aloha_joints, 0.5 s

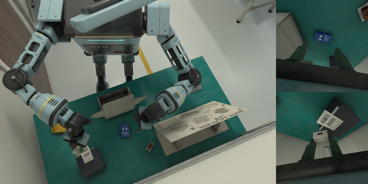R joints 110 27 -98 88 65 -78 84, 615 -154 156, 40 -14 -91, 32 95 -1, 35. L joints 69 37 -48 105 73 -90 -32, 488 141 123, 5 -40 -92, 100 9 1, 72. Torso joints 456. Base. Camera 754 105 1242, -37 4 -93, 3 100 3
[1.211, 0.643, -0.838, 1.826, 1.281, -1.564, -0.561, 0.66, 1.927, 0.467, -1.714, 1.528, 1.135, -1.370, 1.466, 0.32, 0.456, 0.000, 0.000, 0.000]

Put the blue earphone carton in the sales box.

[1.165, 0.542, -0.911, 1.713, 1.174, -1.472, -0.599, 0.96, 1.928, 0.467, -1.714, 1.529, 1.134, -1.370, 1.467, 0.00, 0.456, 0.000, 0.000, 0.000]
